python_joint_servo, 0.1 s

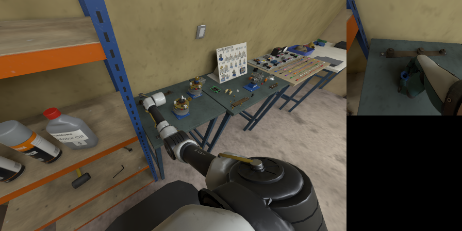R joints 44 1 53 -2 -53 38, 702 -231 0, 18 33 -93, 86 -51 -1, 10, tips 17 28 106, 18 63 108, 6 44 72, -10 40 64, -21 39 58. Torso joints 360. Base. Head -31 46. Camera 76 -45 611, 57 -36 -73, -52 -85 1
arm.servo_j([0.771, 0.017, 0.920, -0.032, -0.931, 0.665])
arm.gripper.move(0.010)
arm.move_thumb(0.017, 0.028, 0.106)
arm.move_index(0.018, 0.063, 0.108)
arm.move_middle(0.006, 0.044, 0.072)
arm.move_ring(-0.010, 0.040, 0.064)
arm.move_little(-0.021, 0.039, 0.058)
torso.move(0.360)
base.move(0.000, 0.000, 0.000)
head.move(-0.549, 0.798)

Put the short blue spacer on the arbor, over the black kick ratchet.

arm.servo_j([0.769, 0.021, 0.961, -0.026, -0.970, 0.660])
arm.gripper.move(0.000)
arm.move_thumb(0.018, 0.034, 0.104)
arm.move_index(0.019, 0.056, 0.105)
arm.move_middle(0.006, 0.044, 0.069)
arm.move_ring(-0.010, 0.040, 0.061)
arm.move_little(-0.020, 0.039, 0.055)
